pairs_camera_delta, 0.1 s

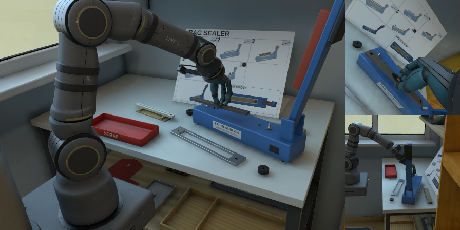R 148 -35 918, 7 90 44, 69 -36 63, 11, tips 13 26 104, 17 50 105, 4 51 105. Base. Camera 484, -7 -90 -43

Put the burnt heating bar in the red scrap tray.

position x=-69 y=+6 z=+15 rotation rx=-0.2 ry=-3.2 rz=-1.5 grip=-11 thumb thumb_x=+1 thumb_y=+12 thumb_z=-3 index index_x=+0 index_y=-8 index_z=-3 middle middle_x=+0 middle_y=-4 middle_z=-2 | base forward=+0 left=+0 turn_left=+0.0
